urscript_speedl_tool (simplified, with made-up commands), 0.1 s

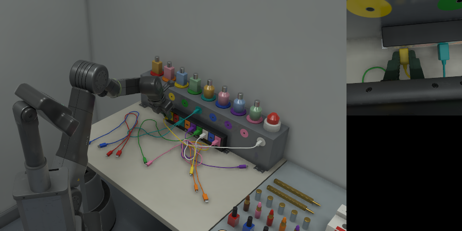R -2 1013 1522, 32 89 33, 73 0 -68, 15. Base. Camera 1068, 1 55 83, 100 -2 0

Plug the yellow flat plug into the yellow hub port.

speedl(in_tool([0.000, 0.000, 0.000, 0.00, 0.00, 0.00]), a=5)
rq_move(255)
set_base([0.000, 0.000, 0.00])
